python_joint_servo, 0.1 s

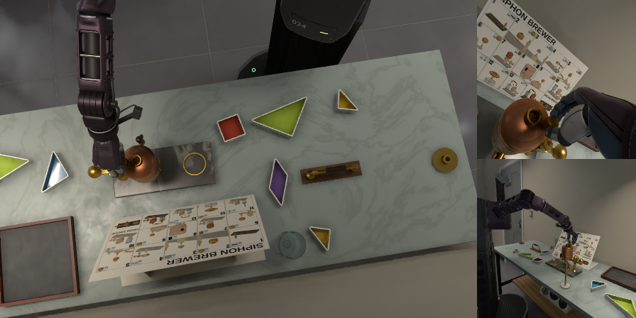R joints 120 55 -146 85 -63 26 173, 568 -324 227, -1 0 -100, 94 33 0, 17, tips 12 24 104, 18 54 105, 5 53 105, -8 34 49, -18 33 44. Torso joints 729. Base. Camera 632 10 1266, -16 -6 -98, -36 93 0
arm.servo_j([2.098, 0.965, -2.541, 1.480, -1.108, 0.462, 3.022])
arm.gripper.move(0.017)
arm.move_thumb(0.012, 0.024, 0.104)
arm.move_index(0.018, 0.054, 0.105)
arm.move_middle(0.005, 0.053, 0.105)
arm.move_ring(-0.008, 0.034, 0.049)
arm.move_little(-0.018, 0.033, 0.044)
torso.move(0.729)
base.move(0.000, 0.000, 0.000)

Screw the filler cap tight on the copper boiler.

arm.servo_j([2.098, 0.963, -2.540, 1.476, -1.107, 0.467, 3.020])
arm.gripper.move(0.022)
arm.move_thumb(0.015, 0.021, 0.104)
arm.move_index(0.016, 0.059, 0.105)
arm.move_middle(0.006, 0.057, 0.105)
arm.move_ring(-0.008, 0.034, 0.050)
arm.move_little(-0.018, 0.033, 0.045)
